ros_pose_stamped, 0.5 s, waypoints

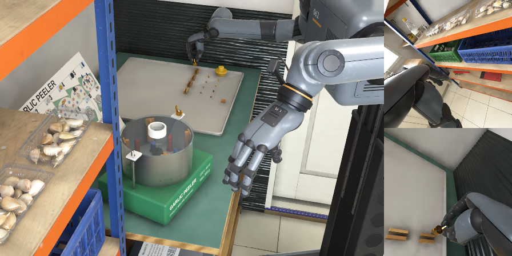R 320 -738 55, 0 0 -100, 69 -72 0, 0, tips 14 42 123, 24 53 124, 6 44 68, -13 40 60. L 427 431 384, 0 -1 -100, -87 -50 1, 96, tips 17 13 122, 29 -106 123, 6 -107 125, -18 -107 121. Base. Camera 690 1153 958, -16 -83 -54, -98 17 3
right_pose: {position: {x: 0.3201, y: -0.7381, z: 0.0548}, orientation: {x: -0.928, y: -0.373, z: -0.002, w: 0.002}}
right_gripper: {position: 0.0000}
right_thumb: {thumb_x: 0.0143, thumb_y: 0.0416, thumb_z: 0.1225}
right_index: {index_x: 0.0240, index_y: 0.0530, index_z: 0.1243}
right_middle: {middle_x: 0.0056, middle_y: 0.0440, middle_z: 0.0680}
right_ring: {ring_x: -0.0133, ring_y: 0.0402, ring_z: 0.0597}
left_pose: {position: {x: 0.4271, y: 0.4307, z: 0.3842}, orientation: {x: 0.866, y: -0.501, z: -0.001, w: 0.004}}
left_gripper: {position: 0.0960}
left_thumb: {thumb_x: 0.0169, thumb_y: 0.0126, thumb_z: 0.1220}
left_index: {index_x: 0.0291, index_y: -0.1060, index_z: 0.1235}
left_middle: {middle_x: 0.0056, middle_y: -0.1069, middle_z: 0.1246}
left_ring: {ring_x: -0.0180, ring_y: -0.1070, ring_z: 0.1210}
base: {forward: 0.0000, left: 0.0000, turn_left: 0.000}

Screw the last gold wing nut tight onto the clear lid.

right_pose: {position: {x: 0.3715, y: -0.7539, z: 0.0354}, orientation: {x: -0.928, y: -0.373, z: -0.001, w: 0.001}}
right_thumb: {thumb_x: 0.0200, thumb_y: 0.0550, thumb_z: 0.1176}
right_index: {index_x: 0.0230, index_y: 0.0382, index_z: 0.1176}
right_middle: {middle_x: 0.0056, middle_y: 0.0440, middle_z: 0.0645}
right_ring: {ring_x: -0.0132, ring_y: 0.0407, ring_z: 0.0587}
left_pose: {position: {x: 0.4276, y: 0.4300, z: 0.3844}, orientation: {x: 0.865, y: -0.502, z: -0.001, w: 0.004}}
base: {forward: 0.0000, left: 0.0000, turn_left: -0.001}
